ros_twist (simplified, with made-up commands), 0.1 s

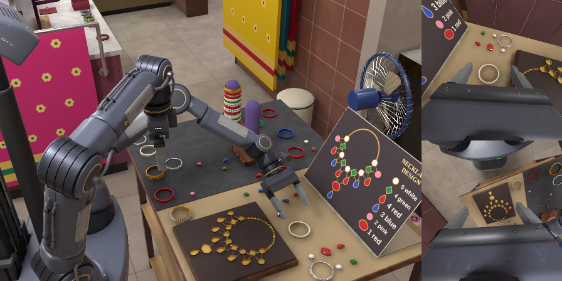R 309 10 402, 0 0 -100, 0 100 0, 110. L 701 83 85, 38 -72 -58, -88 -47 0, 87. Base. Camera 340 -945 1093, 8 82 -57, 99 -12 -2

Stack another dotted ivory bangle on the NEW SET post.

right_twist: {linear: {x: 0.000, y: 0.000, z: 0.000}, angular: {x: 0.00, y: 0.00, z: 0.00}}
right_gripper: {position: 0.110}
left_twist: {linear: {x: 0.017, y: -0.019, z: -0.045}, angular: {x: 0.00, y: 0.00, z: 0.00}}
left_gripper: {position: 0.087}
cmd_vel: {linear: {x: 0.000, y: 0.000}, angular: {z: 0.00}}
